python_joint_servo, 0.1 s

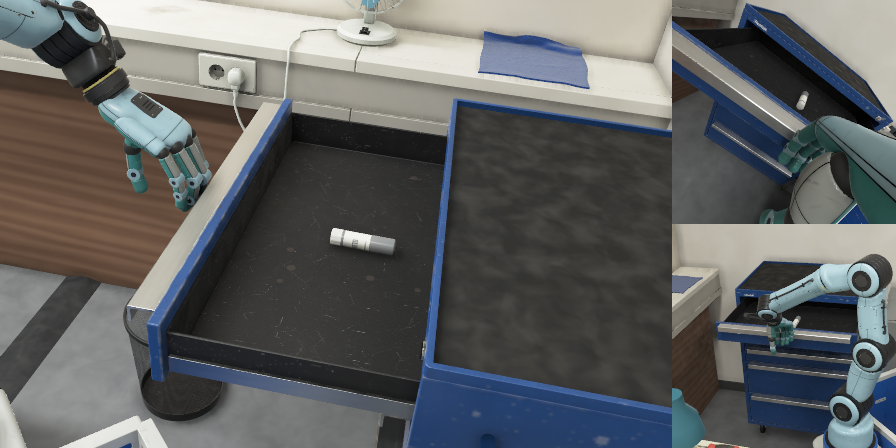R joints 65 -18 14 125 -44 54 96, 324 -411 49, 0 0 -100, -71 -70 0, 60, tips 18 16 148, 25 96 149, 5 93 149, -15 96 145, -33 99 130. Camera -533 -78 612, 65 -51 -56, -57 -82 8
arm.servo_j([1.129, -0.310, 0.249, 2.176, -0.772, 0.945, 1.672])
arm.gripper.move(0.060)
arm.move_thumb(0.018, 0.016, 0.148)
arm.move_index(0.025, 0.096, 0.149)
arm.move_middle(0.005, 0.093, 0.149)
arm.move_ring(-0.015, 0.096, 0.145)
arm.move_little(-0.033, 0.099, 0.130)

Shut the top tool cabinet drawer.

arm.servo_j([1.266, -0.265, 0.252, 2.133, -0.785, 0.857, 1.575])
arm.gripper.move(0.063)
arm.move_index(0.025, 0.095, 0.149)
arm.move_middle(0.005, 0.098, 0.150)
